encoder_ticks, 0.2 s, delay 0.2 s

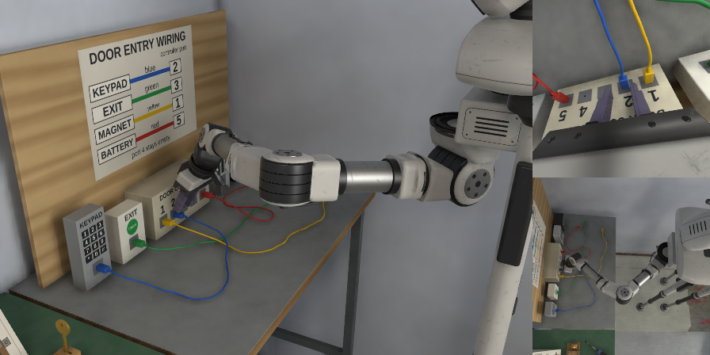R joints -53 97 97 94 -75 -62 -48, 886 61 70, 48 2 -88, -1 100 1, 32. Torso joints 651. Base. Camera 84 1038 692, 45 -80 -40, -87 -49 0
1448,3149,3153,3121,1199,1339,1502,32,651,0,0,2048

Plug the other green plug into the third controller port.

1470,3151,3113,3193,1119,1366,1711,35,650,0,0,2048
